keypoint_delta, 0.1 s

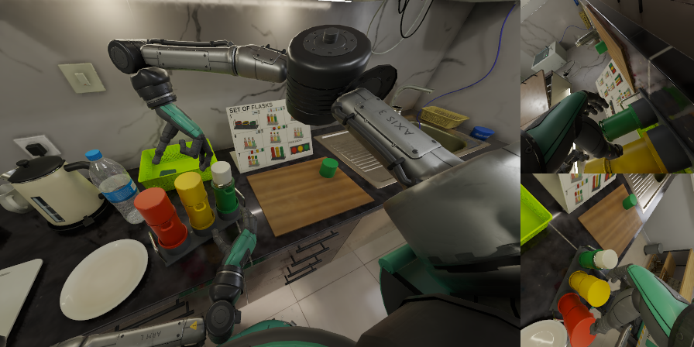R -194 272 342, -27 87 -41, 86 41 30, 90, tips 14 -6 125, 24 99 126, 6 99 125, -10 41 65, -21 39 59. L -78 441 271, -53 14 84, -84 5 -54, 76, tips 15 -1 124, 21 -92 125, 4 -92 125, -13 -92 122, -27 -93 108. Base. Head -23 40. Camera 551, 1 67 74, 100 -1 0

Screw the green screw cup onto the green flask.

R510501520494470475475497483t499499499i500499500m500499500r500500500l501499499 L530499493504493503497494497t500500500i500500500m500500500r500500500l500500500 B500500500
